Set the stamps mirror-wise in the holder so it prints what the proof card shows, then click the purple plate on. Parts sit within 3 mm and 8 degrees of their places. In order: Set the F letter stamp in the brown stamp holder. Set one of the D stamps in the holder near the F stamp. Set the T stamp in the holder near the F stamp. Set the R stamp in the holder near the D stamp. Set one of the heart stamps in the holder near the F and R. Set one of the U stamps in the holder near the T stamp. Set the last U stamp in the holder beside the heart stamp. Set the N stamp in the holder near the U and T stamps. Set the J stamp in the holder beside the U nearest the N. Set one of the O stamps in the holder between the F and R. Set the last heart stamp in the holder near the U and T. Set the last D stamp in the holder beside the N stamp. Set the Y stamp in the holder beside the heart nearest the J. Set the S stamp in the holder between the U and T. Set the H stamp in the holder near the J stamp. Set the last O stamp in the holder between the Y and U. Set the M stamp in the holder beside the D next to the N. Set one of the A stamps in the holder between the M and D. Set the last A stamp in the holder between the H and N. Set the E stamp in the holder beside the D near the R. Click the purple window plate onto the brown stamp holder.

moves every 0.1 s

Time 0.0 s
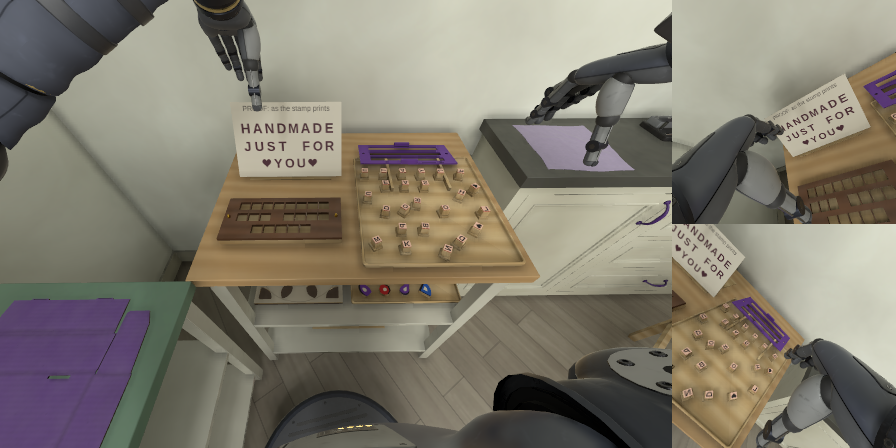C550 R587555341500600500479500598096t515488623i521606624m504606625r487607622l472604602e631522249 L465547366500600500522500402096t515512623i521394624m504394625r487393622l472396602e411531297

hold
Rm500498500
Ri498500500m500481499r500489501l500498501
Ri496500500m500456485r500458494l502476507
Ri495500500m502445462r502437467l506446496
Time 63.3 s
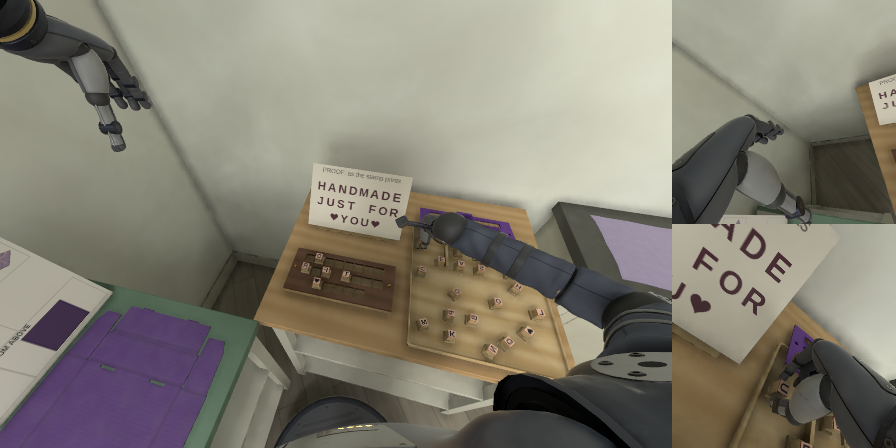C550 R565658365500600500523500597010t515529624i516565626m506543574r490540566l479539560e614596283 L425547339500600500522500402096t515512623i521394624m504394625r487393622l472396602e376539269

Rt500505500i500494500
Rt500505500i500494500
R500496500t500504499i500495498l500500499
R500491500t501510497i502489496m500500497r500500497l500500497
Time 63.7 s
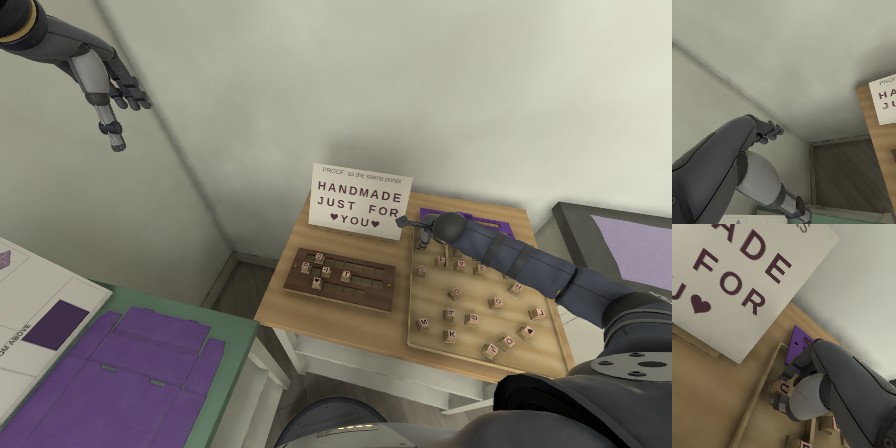C550 R565658365500600500523500597005t515532625i515561626m506543574r490540566l479539560e614595283 L425547339500600500522500402096t515512623i521394624m504394625r487393622l472396602e376539269

R498480499500498500500t502517494i503483493
R495470495500494500500t502518494m500500497r500500497l501500497
R484470488499483501500t502518494i503483494m500500497r500500497l501501497e514478500
R471477480499470502500m500500497r500500497
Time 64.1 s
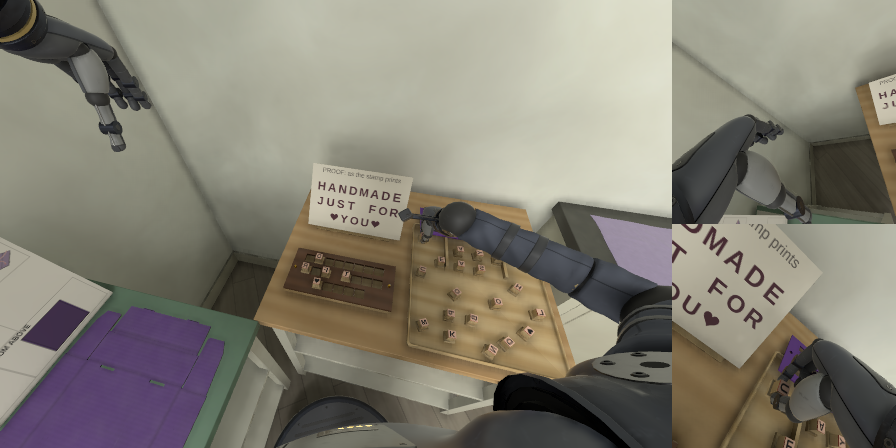C550 R561647363500600500511500599004t515533624i516560625m506544571r490540562l479540556e618590283 L424547339500600500522500402096t515512623i521394624m504394625r487393622l472396602e376539269

R459487471497457504500t501518494m500500497r500500497l500500498
R450496465494449506500m500500497r500500497l500500498
R447499465492447506500
R447500466491447506500t503517494m500500497r500501497l500501498
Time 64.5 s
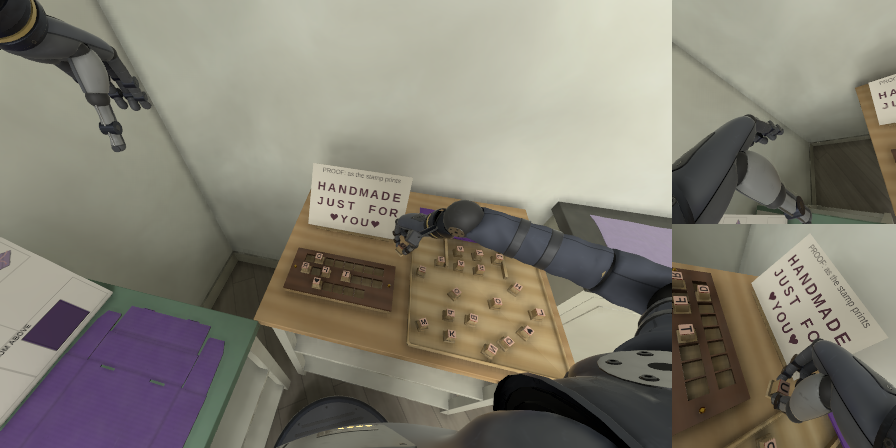C550 R541644349496600491445506583004t514533624i517560626m506544567r490540559l479540553e620584285 L424547339500600500522500402096t515512623i521394624m504394625r487393622l472396602e376539269

R450504468490450505500
R453508471490454503500m500500497l500501498
R464512478493465501500i501482493m500501498r499501499
R477516486496478501500
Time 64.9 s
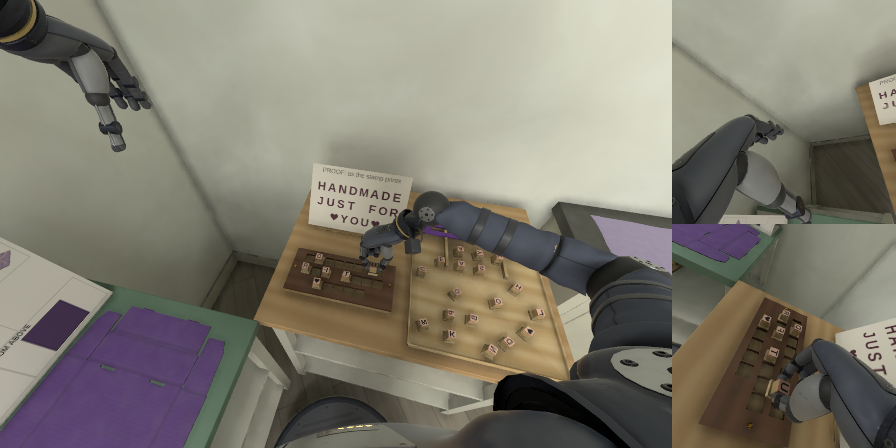C550 R523647336503597477405510531004t515533624i517560626m506544564r490541557l478541551e609590295 L425547339500600500522500402096t515512623i521394624m504394625r487393622l472396602e376539269

R490514493498490500500
R497509497m500501499r500502499
hold
R500502500
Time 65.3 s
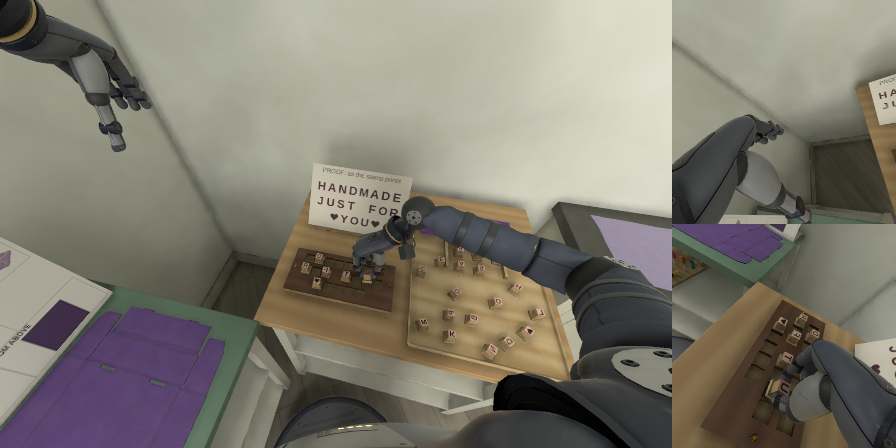C550 R520651334505597476403511522005t515533624i515560626m506545563r490543556l478541551e605593297 L424547339500600500522500402096t515512623i521394624m504394625r487393622l472396602e376539269

hold
hold
R500500498500499500500
R500501497500498500500
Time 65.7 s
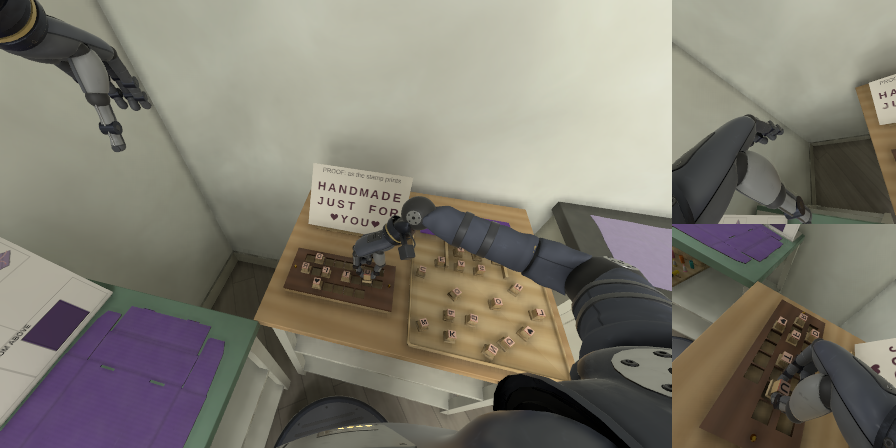C550 R520651334505597476403511522005t515533624i515560626m506545563r490543556l478541551e605593296 L425547339500600500522500402096t515512623i521394624m504394625r487393622l472396602e376539269

R500504497
R500505499
R499504501
R499502502
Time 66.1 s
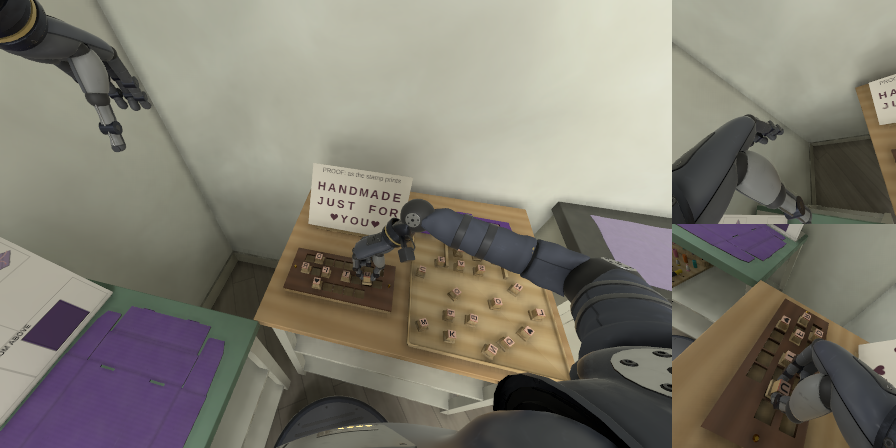C550 R520653333505597476403511521005t515533624i515560626m506545563r490543556l478541551e605594296 L424547339500600500522500402096t515512623i521394624m504394625r487393622l472396602e376539269

R500502502501500501500
R501503500502500501500
R501504498507499501500
R501504496512499502500
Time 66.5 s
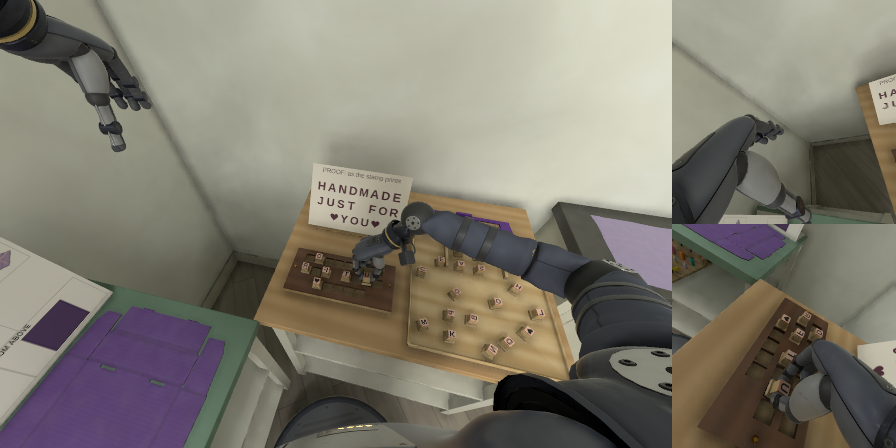C550 R520654333504598481402508520005t516533624i516560625m506545562r490543556l478541551e606594295 L424547339500600500522500402096t515512623i521394624m504394625r487393622l472396602e376539269

R501504494515500504500
R502505494515500504500
R501503496509499502500
hold
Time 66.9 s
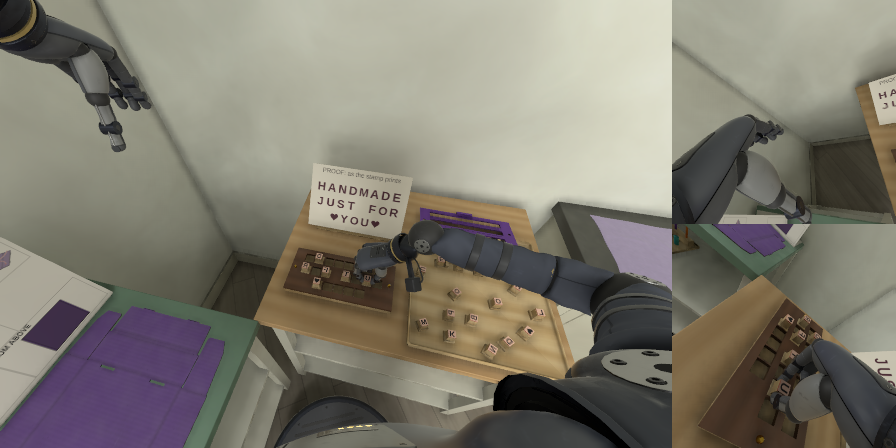C550 R520656332500600500402500520005t516533624i516560625m506545562r490543556l478541551e611594289 L424547339500600500522500402096t515512623i521394624m504394625r487393622l472396602e376539269

R500501500500500500500
hold
Rt501513496i502487496
R500500500t501505499i501496499
Rt500499500i500501500
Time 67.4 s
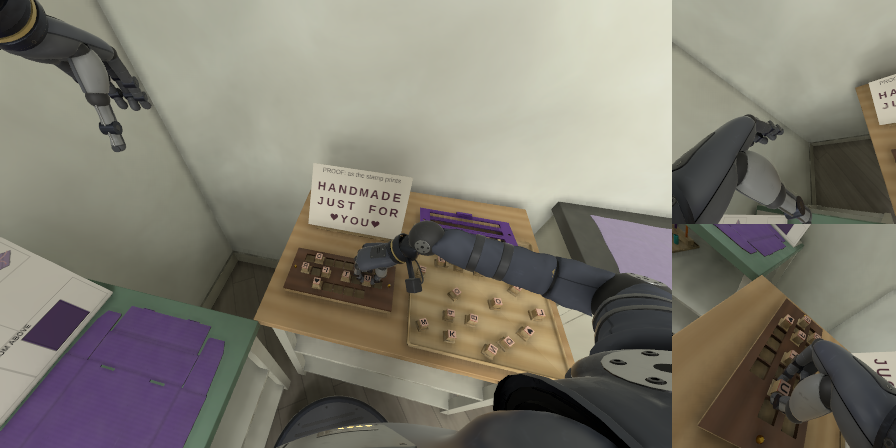C550 R520656332500600500402500520006t516532624i516561626m506545562r490543556l478541551e611594289 L424547339500600500522500402096t515512623i521394624m504394625r487393622l472396602e376539269

R500500500t500498500i500502500
Rt500497500i499503500
R500499500t500496500i499504500
R500498500i500504500m500498504r500498504l500500503
R500494500m500499504r500499504l500499503
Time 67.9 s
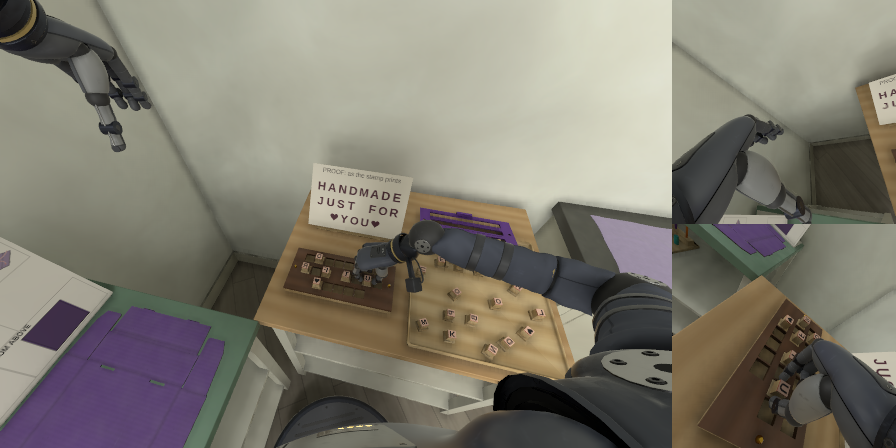C550 R520655332500600500402500520013t515527625i515566626m506544565r490542558l478541552e611593289 L424547339500600500522500402096t515512623i521394624m504394625r487393622l472396602e376539269

R500490500t500498500i500503500m500500506r500498507l501498506
R503481500t500497500i500503500m500500504l500499504
R509474502500501500500m500498505r500500504l500500503
R523478505500504500500m500498504r500500502l500500502
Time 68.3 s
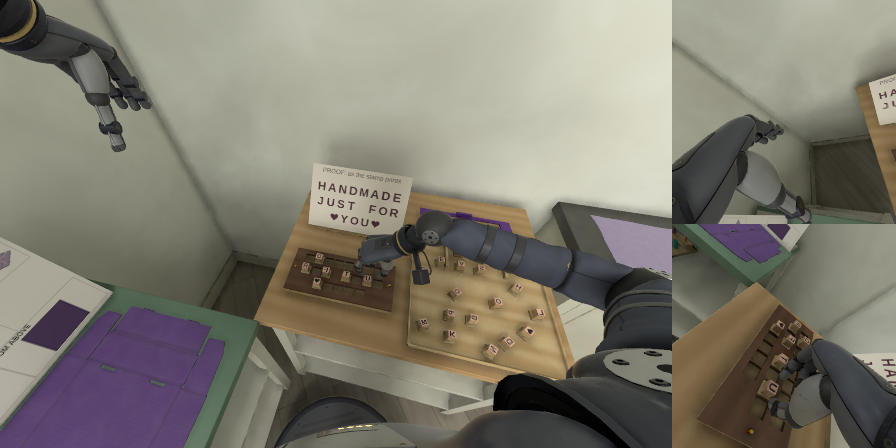C550 R523647333500600500402500522016t515525624i515569626m506543571r490541564l478540557e614590289 L425547339500600500522500402096t515512623i521394624m504394625r487393622l472396602e376539269

R539488509500506500500m500499503r500500502
R555498512500508500500m500500502
R565506515500509500500m500501502r500500501l501500501
R562512514500508500500
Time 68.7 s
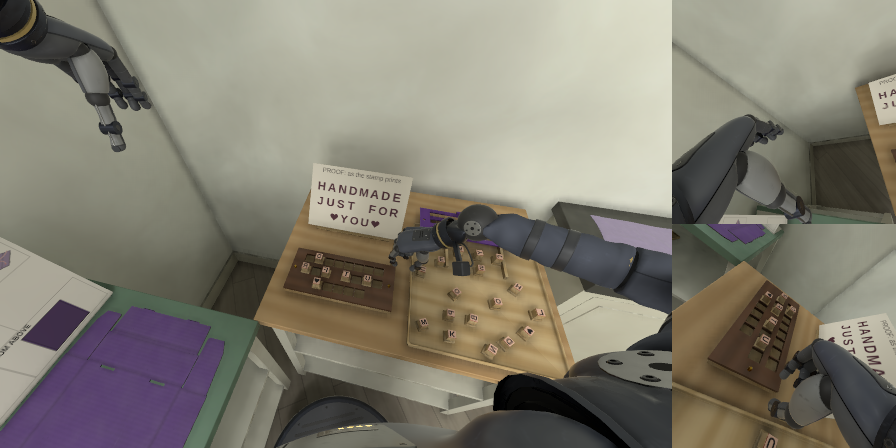C550 R547647338500600500406500533017t515524624i515570626m506543573r490541565l479539559e624578281 L424547339500600500522500402096t515512623i521394624m504394625r487393622l472396602e376539269

R550516511500507500500m500501501
R531513507500505500500
R516508504
hold
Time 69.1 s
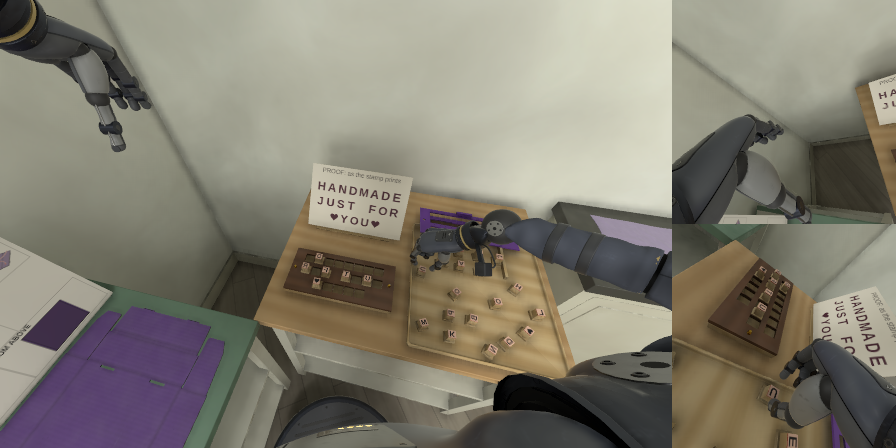C550 R559651341500600500408500539017t515524624i515570626m506543574r490541566l479540559e628573277 L424547339500600500522500402096t515512623i521394624m504394625r487393622l472396602e376539269

R501501500
hold
hold
R500504500t500503499i500496499
R499509500t500508498i500491498m500500499r500500499l500500499
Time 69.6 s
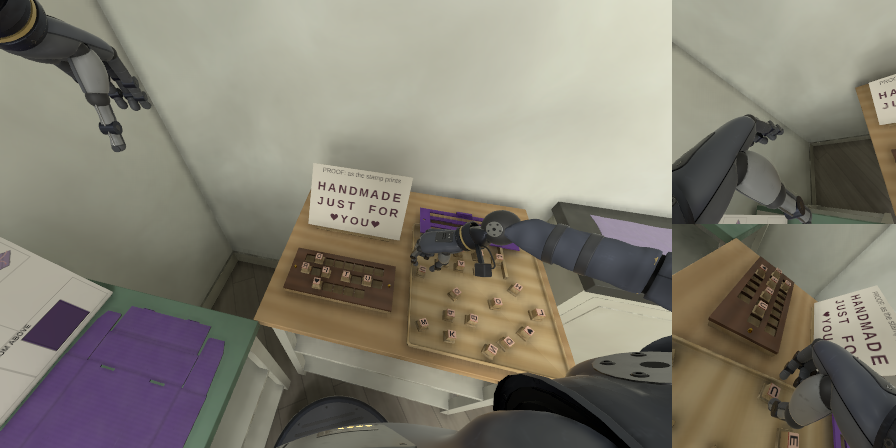C550 R559653341500600500408500539014t515526624i515568625m506543574r490541566l479540559e628574277 L424547339500600500522500402096t515512623i521394624m504394625r487393622l472396602e376539269

R499513500t500503499i500496499m500501500r500499500l500499500
R500513500t500506499i501494499m500500498r500500498l500500499
R500511500t500500501i500499501m500500501r500500501l500500501
R500508500
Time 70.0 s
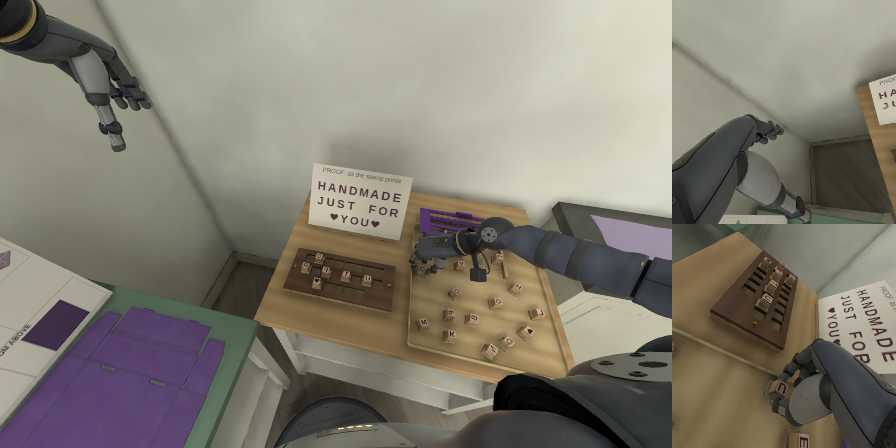C550 R559658341500600500408500539008t515530624i516563625m506543573r490540565l479539559e626577277 L424547339500600500522500402096t515512623i521394624m504394625r487393622l472396602e376539269

Rt500498500i500501500
Rt501507499i501492498m500500499r500500499l500500499
R500500500t501514496i502486495m500500497r500500497l501500497
R500499500t499498501i499502501m500500501r500500501l501500500
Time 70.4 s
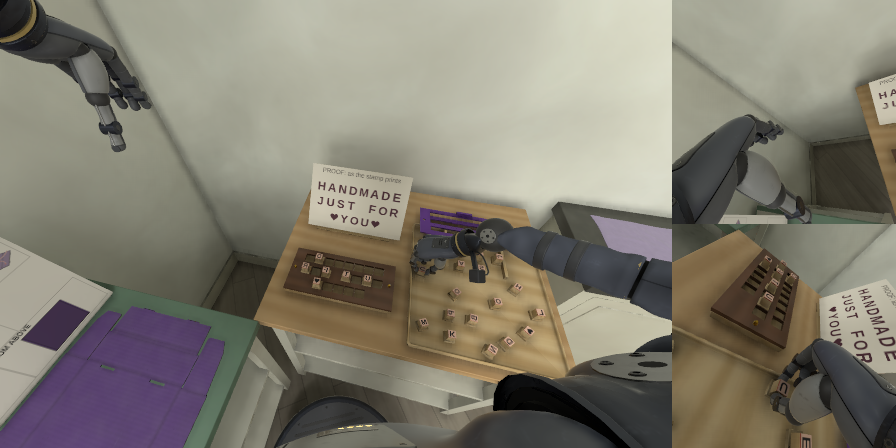C550 R559658341500600500408500539005t516532624i516560624m507543572r490540564l479539558e626577277 L425547339500600500522500402096t515512623i521394624m504394625r487393622l472396602e376539269

R500496500t500503499i500498499m500500501r500500501
R500490500t501510497i501491497m500500498r500500498l500500499
R498480499500499500500t501515495i502486495
R494471498500496500500m500500497l500500497
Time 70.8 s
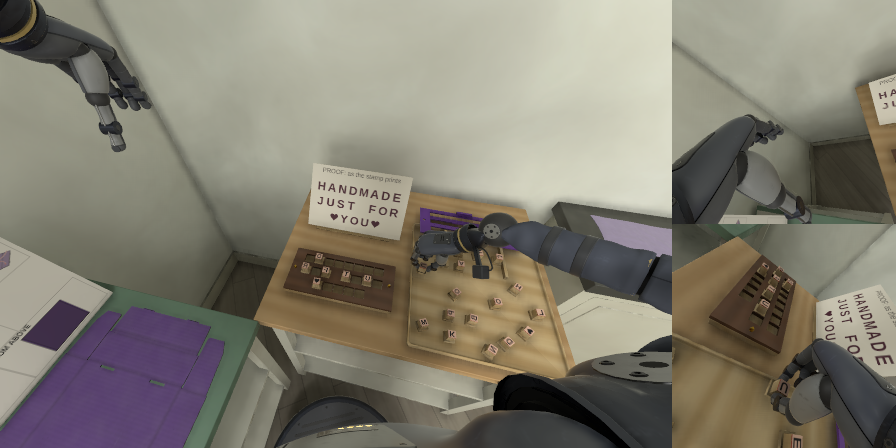C550 R559652341500600500407500537004t515532623i516560624m507543571r490540563l479539557e627575277 L424547339500600500522500402096t515512623i521394624m504394625r487393622l472396602e376539269

R482471496500486500500t501514496i502486495m500500497r500500497l501500498
R468476495500476500500m500500497l501501498e489510518
R453487493499466500500m500500497r500500497l501501498
R443496491498458499500m500500497r500500497l500500498
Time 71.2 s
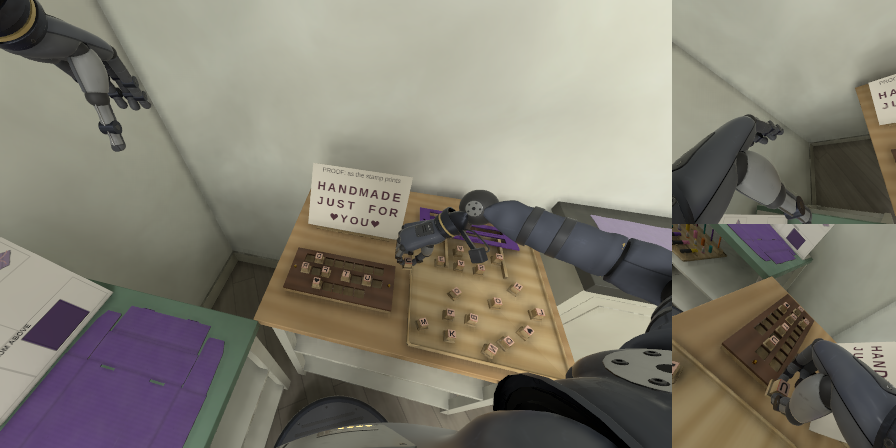C550 R543644338500600500400500497004t515532623i516560624m507544568r491540560l479540554e622579284 L424547339500600500522500402096t515512623i521394624m504394625r487393622l472396602e376539269

R438500490496454498500
R436499490496454496500m500500497r500501498l500500498
R436499489496454494500
R436499488496454492500e417508550
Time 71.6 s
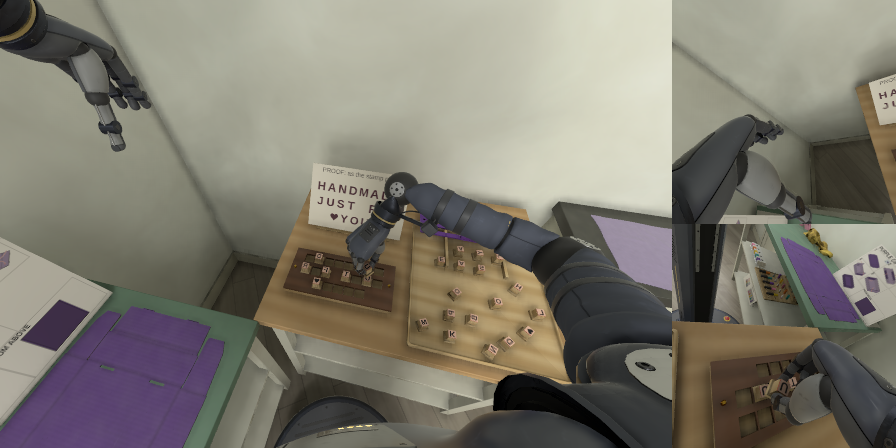C550 R516644333508600496425504434004t515532623i516560624m507544564r491541558l479540552e595592306 L424547339500600500522500402096t515512623i521394624m504394625r487393622l472396602e376539269

R438499488498456491500m500501498r499501499l500501499e414500542
R443500488499459491500e416496530
R456503490499468492500e430495517
R470507493500479494500r500501499l500501499
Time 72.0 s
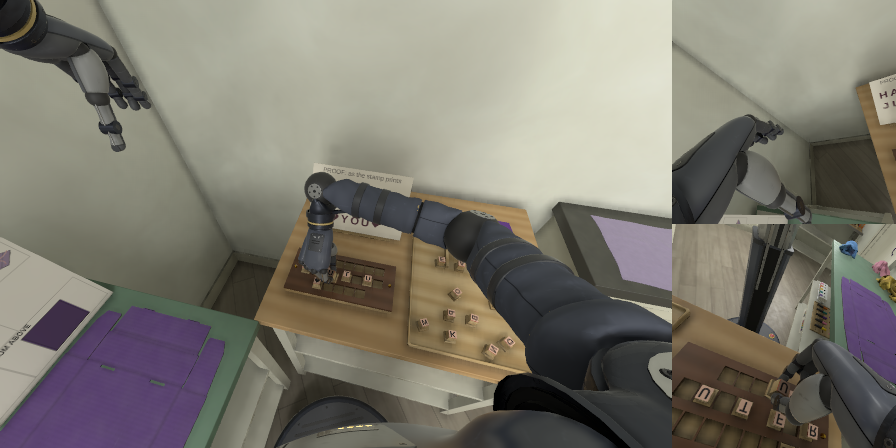C550 R495645329521598503471509405005t515532623i516560624m507545563r490542557l479541551e561591319 L425547339500600500522500402096t515512623i521394624m504394625r487393622l472396602e377539269

R485513496501490496500
R495516498501496498500
R500513500
R500508500
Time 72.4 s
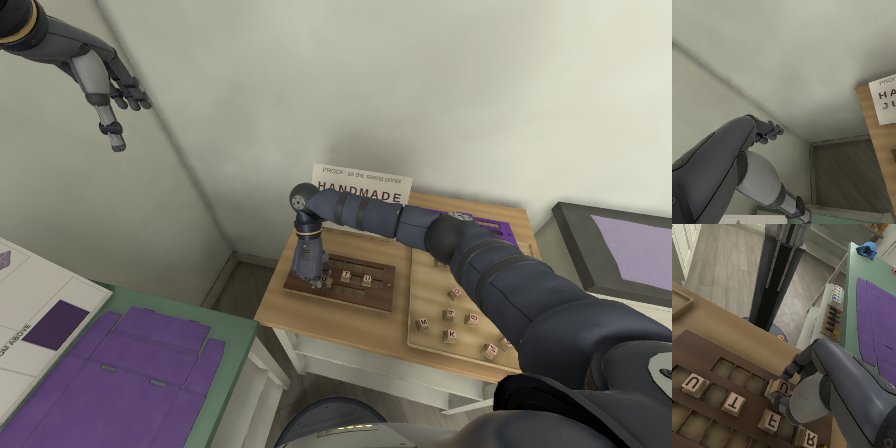C550 R492651329524597505478510403005t515532623i516560624m507545563r490543556l478542551e552592319 L424547339500600500522500402096t515512623i521394624m504394625r487393622l472396602e376539269

hold
hold
hold
hold
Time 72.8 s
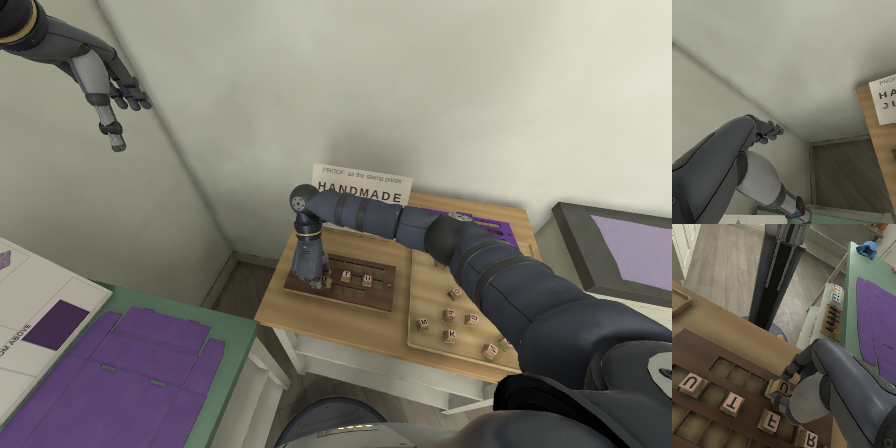C550 R492651329524597505478510403005t515532623i516560624m507545563r490543556l478542551e552593319 L425547339500600500522500402096t515512623i521394624m504394625r487393622l472396602e376539269

R502502500500501500500
R503504499
R503505499
R501505499
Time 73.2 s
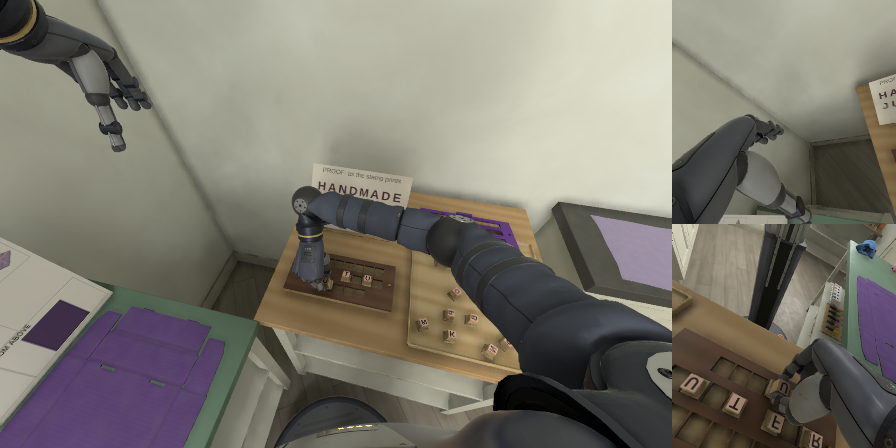C550 R493653329524597505477510403005t515532623i516560624m507545563r490543556l478542551e553593318 L424547339500600500522500402096t515512623i521394624m504394625r487393622l472396602e376539269

R499504499
R498503499
R499502499
R500502500500500502500
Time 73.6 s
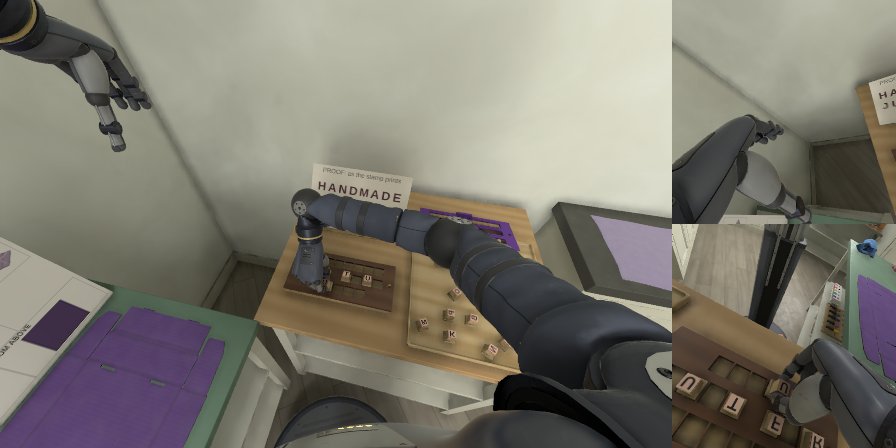C550 R492654328524597505477510403005t515532623i516560624m507545563r490543556l478542551e552594318 L425547339500600500522500402096t515512623i521394624m504394625r487393622l472396602e376539269

R502503501499500507500
R505504501497500512500
R506504501497499515500
R506504501497499515500
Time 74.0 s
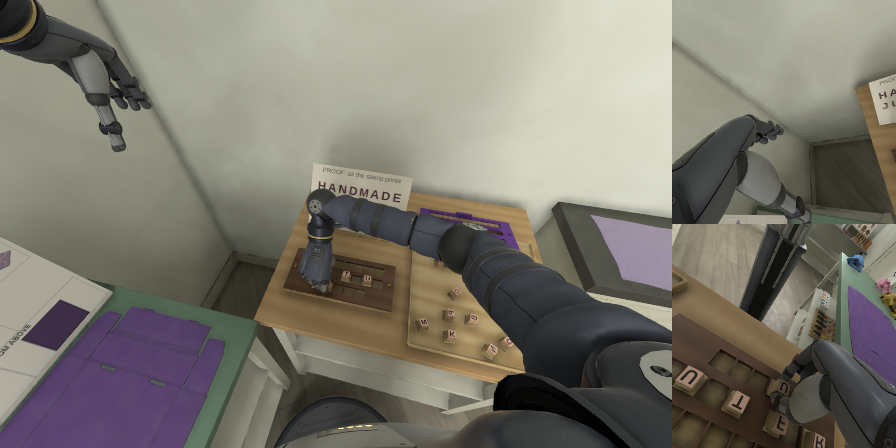C550 R493656329506600501477503403005t515532623i516560624m507545563r490543556l478542551e559596316 L424547339500600500522500402096t515512623i521394624m504394625r487393622l472396602e376539269

R504503501498500510500
hold
hold
hold
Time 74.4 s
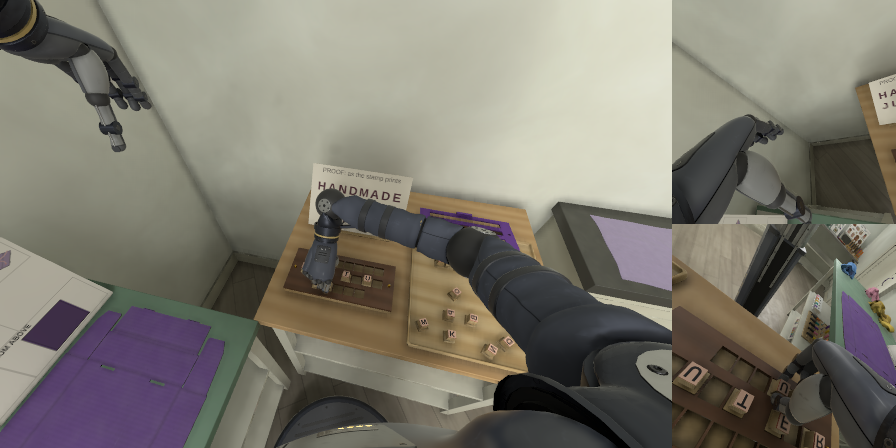C550 R494656329500600500476500403005t515532623i516560624m507545563r490543556l478542551e563598315 L425547339500600500522500402096t515512623i521394624m504394625r487393622l472396602e376539269

R500500500t501511497i502490497
Rt500504499i500497499
Rt500499500i500501500
Rt500498500i500502500
R500499500t500498500
R500498500i500501500
R500494500
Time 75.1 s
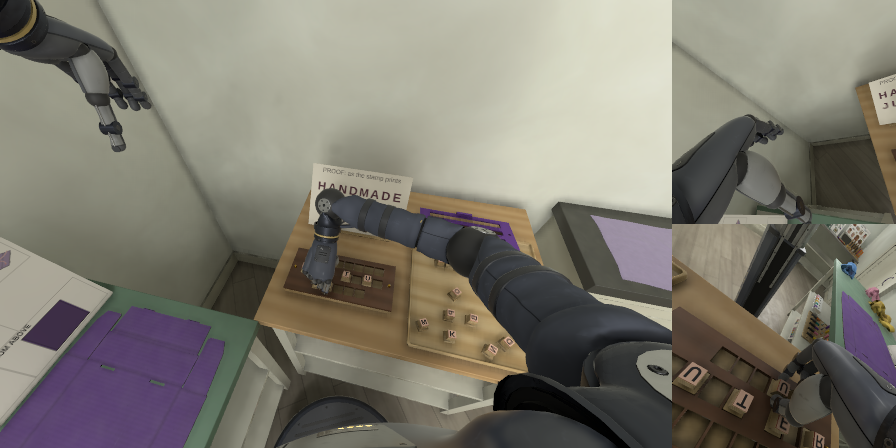C550 R494656329500600500476500403009t515530624i516563625m507545563r490543556l478542551e563598315 L425547339500600500522500402096t515512623i521394624m504394625r487393622l472396602e376539269

R501490499t500496500i500504500m500499502r500499502l500499501
R504481498t500495500i499505500m500499506r500499504l500498504
R509474496500501500500t500496501i499505501m499499508l501498506
R522478491500503500500t500498501m499499507r500499506e531493498
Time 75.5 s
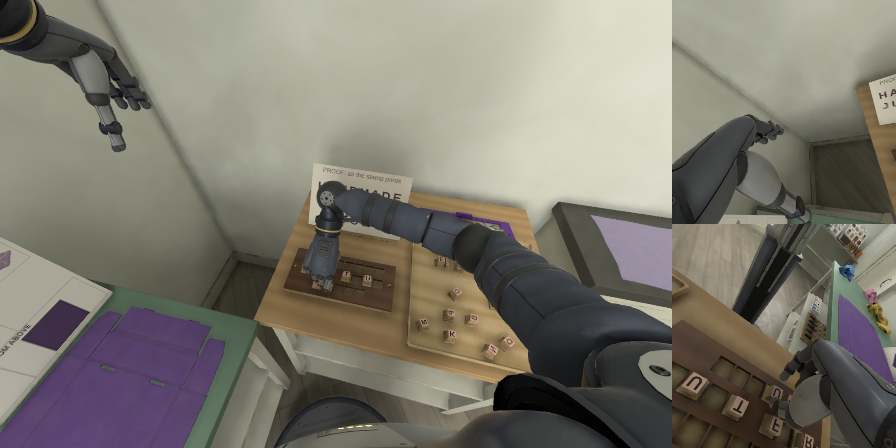C550 R496648328500600500476500403015t515526624i515568625m507543568r490541560l478540554e566595316 L425547339500600500522500402096t515512623i521394624m504394625r487393622l472396602e376539269

R538488484500505500500m500500502e546495491
R553495477500508500500t500499500m500500502r500499505l500500502
R562498474500509500500m500500502r500500502l500500502
R566500472499509500500r500500502
